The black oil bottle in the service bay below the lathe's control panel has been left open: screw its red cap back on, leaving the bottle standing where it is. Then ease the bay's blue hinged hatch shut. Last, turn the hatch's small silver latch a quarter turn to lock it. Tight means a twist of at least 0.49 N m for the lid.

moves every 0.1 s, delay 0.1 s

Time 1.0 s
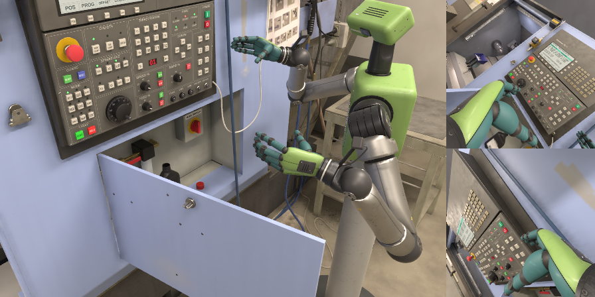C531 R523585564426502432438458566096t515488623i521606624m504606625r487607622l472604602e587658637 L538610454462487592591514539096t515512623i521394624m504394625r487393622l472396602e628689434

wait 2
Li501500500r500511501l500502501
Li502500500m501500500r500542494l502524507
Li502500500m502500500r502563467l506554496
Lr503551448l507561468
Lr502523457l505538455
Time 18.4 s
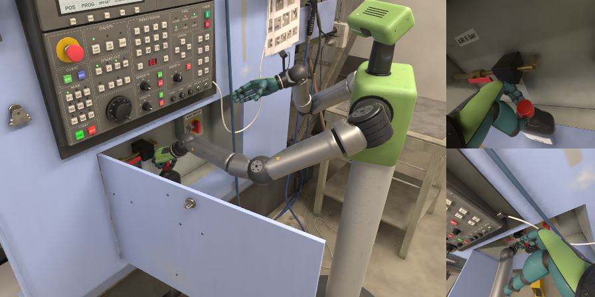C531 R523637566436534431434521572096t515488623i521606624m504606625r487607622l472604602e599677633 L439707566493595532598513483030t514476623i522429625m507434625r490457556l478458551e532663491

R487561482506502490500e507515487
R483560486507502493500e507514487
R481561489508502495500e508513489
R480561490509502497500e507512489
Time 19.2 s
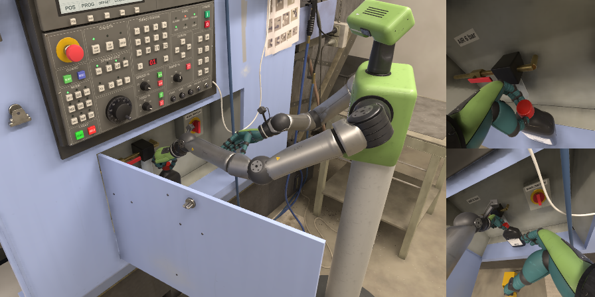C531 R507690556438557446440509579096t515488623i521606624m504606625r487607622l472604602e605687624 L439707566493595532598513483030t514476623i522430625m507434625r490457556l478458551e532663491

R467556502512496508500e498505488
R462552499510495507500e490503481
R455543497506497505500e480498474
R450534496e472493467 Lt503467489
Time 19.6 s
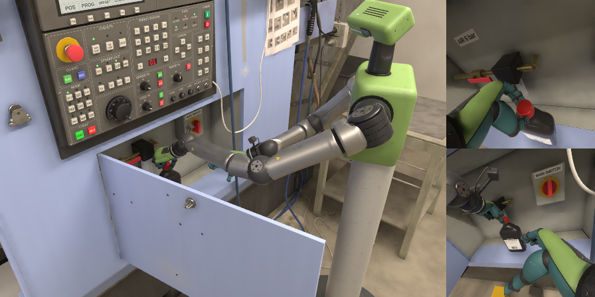C531 R492714556435558452435490575096t515488623i521606624m504606625r487607622l472604602e601688616 L439707566493595532598513483030t514476623i522430625m507434625r490457556l478458551e532663491

R454524497
R463518498
R470513498e477487478
R478509498e479484485
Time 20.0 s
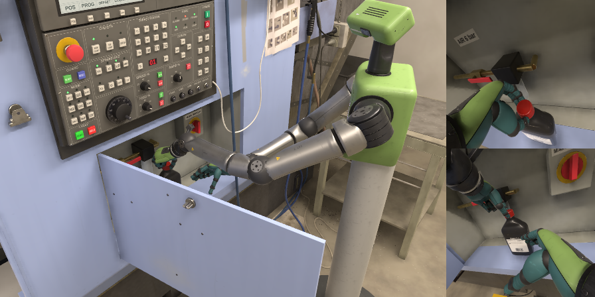C531 R475725555434558451435489575096t515488623i521606624m504606625r487607622l472604602e591684604 L439707566493595532598513483030t514477623i522430625m507434625r490457556l478458551e532663491

R487504500
hold
hold
hold
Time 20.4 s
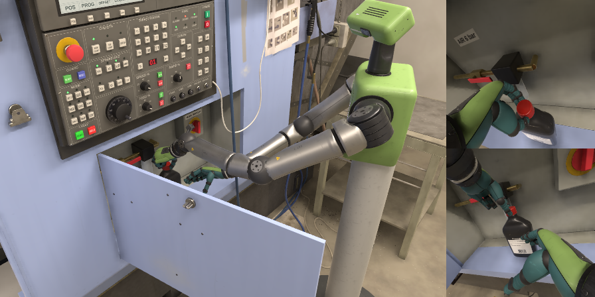C531 R470726554434558452435489575096t515488623i521606624m504606625r487607622l472604602e588681602 L439707566493595532598513483030t514477623i522430625m507434625r490457556l478458551e532663491

hold
hold
R494501502
R489502503e490491495
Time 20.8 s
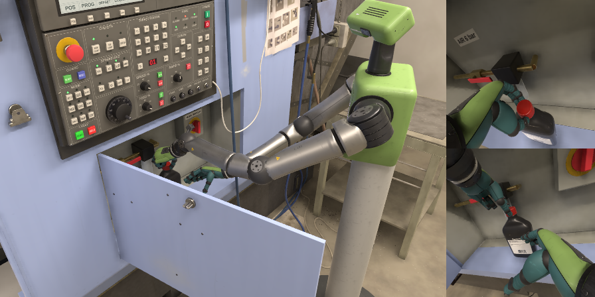C531 R470726554434558452435489575096t515488623i521606624m504606625r487607622l472604602e587681601 L439707566493595532598513483030t514477623i522430625m507434625r490457556l478458551e532663491

R487503503e487488493
R487503503e489489491 Lt504467488i499523492m499517492
R489503503e492492491
R492502502
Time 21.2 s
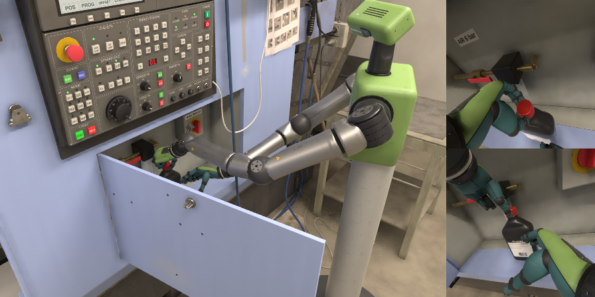C531 R464728555434557452435489575096t515488623i521606624m504606625r487607622l472604602e583677598 L439707566493595532598513483030t514477623i524430625m507434625r490457556l478458551e532663491

R493501503
R494501502
hold
hold
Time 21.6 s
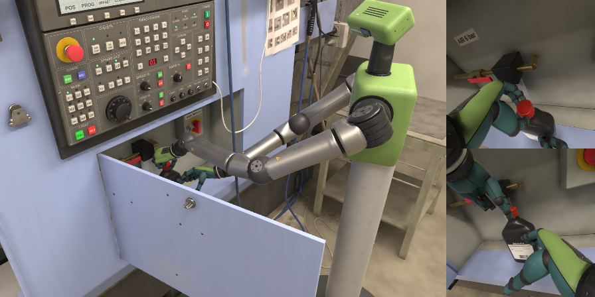C531 R462728556434558452435489575096t515488623i521606624m504605625r487607622l472604602e581675595 L439707566493595532598513483030t515477623i525430625m507434625r490457556l478458551e532663491

hold
L501505500501500500500t502482496i497512497m499509497
L502504500503500500500t500499500i500501500m500501500
Rm500502500 L502504501503500500500t500501500i500499500m500499500
